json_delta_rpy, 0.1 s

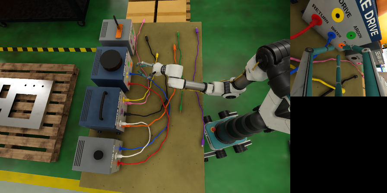R 546 -564 76, 68 -57 -46, -40 -81 43, 33, tips 0 -23 199, 20 11 199, -20 11 199. Base. Camera 541 16 1089, 2 -34 -94, -96 27 -12

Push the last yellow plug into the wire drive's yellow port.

{"arm": {"position": {"x": -7.5, "y": -3.3, "z": -0.6}, "rotation": {"roll": 0.6, "pitch": 0.8, "yaw": -4.1}}}
